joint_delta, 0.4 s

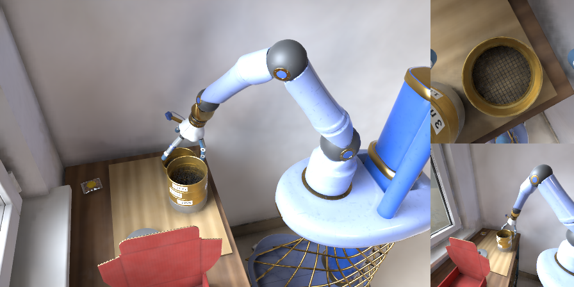R joints 3 31 -35 116 53 22 69, 490 -263 120, 33 -20 -92, -80 -57 -17, 142, tips 0 -82 147, 71 41 147, -71 41 147. Torso joints 525. Base. Camera 604 665 1005, -18 -71 -68, -97 22 2

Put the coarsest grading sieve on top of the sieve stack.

R525517526493525485476500t500500500i499500500m500500500
